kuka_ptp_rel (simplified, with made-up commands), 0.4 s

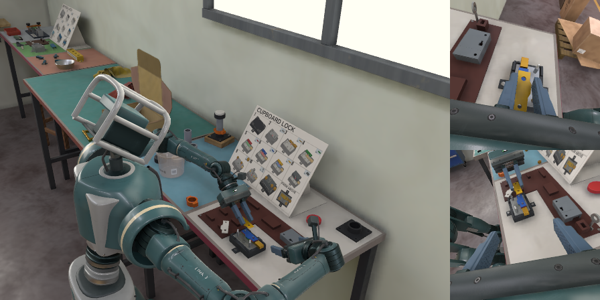R joints 63 80 -62 92 -36 77 -80, 433 -318 156, 9 86 -50, 100 -10 0, 89. L joints 80 30 -90 103 -78 35 -25, 439 -82 89, 4 -82 -57, -100 -5 1, 24. Torso joints 407. Base. Camera -264 -1075 1024, 46 75 -48, 86 -51 2

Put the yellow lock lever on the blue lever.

L: PTP_REL {A1 -1.25, A2 -4.09, A3 -2.32, A4 -2.26, A5 -4.93, A6 -3.49, A7 3.98}
L: GRIP(22.2)
